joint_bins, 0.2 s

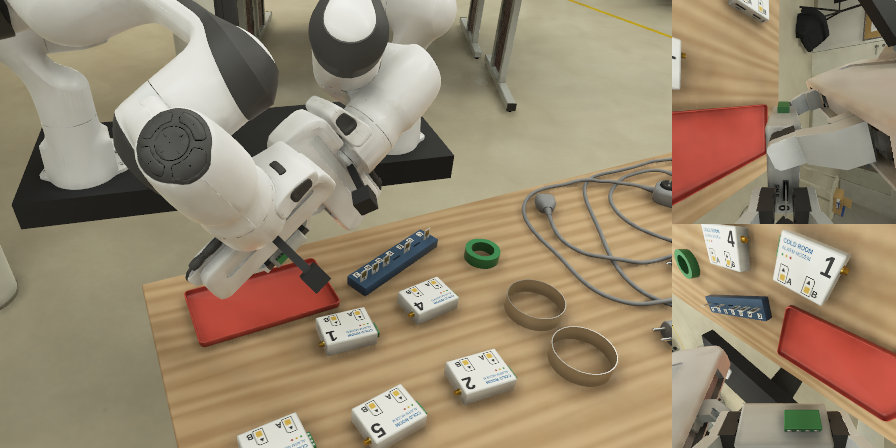R joints 9 51 21 65 17 83 -5, 673 2 147, -45 38 -81, 31 -78 -54, 55. L joints 51 19 -25 120 106 38 -43, 621 25 164, 34 -76 -55, 11 -55 83, 12. Camera 1254 -74 610, -78 20 -59, 23 97 1

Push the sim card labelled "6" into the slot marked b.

128 128 128 128 128 128 128 143 128 126 128 130 127 128 128 38
